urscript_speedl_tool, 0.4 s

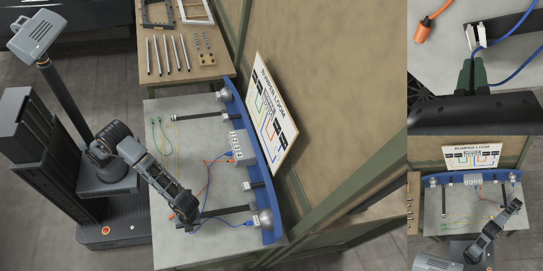R -35 1052 303, 1 100 -7, 98 1 18, 4. Base. Camera 1092, 2 81 58, 100 -3 0

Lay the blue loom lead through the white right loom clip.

speedl(in_tool([0.008, 0.003, 0.040, 0.00, 0.00, 0.00]), a=5)
rq_move(238)
set_base([0.000, 0.000, 0.000])
